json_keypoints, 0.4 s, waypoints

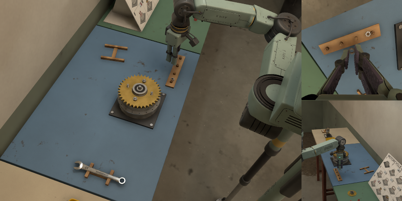R 597 -221 74, 0 0 -100, 19 98 0, 12. Base. Camera 337 621 903, 23 -57 -79, -89 -46 8
{"arm": {"points": [596.6, -220.9, 193.7, 593.9, -237.0, 73.8, 599.8, -205.7, 73.7]}, "base": [0.0, 0.0, 0.000]}

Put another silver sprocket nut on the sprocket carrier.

{"arm": {"points": [647.7, -69.9, 250.1, 649.0, -83.9, 130.2, 646.8, -58.0, 130.0]}, "base": [0.1, 0.0, 0.000]}
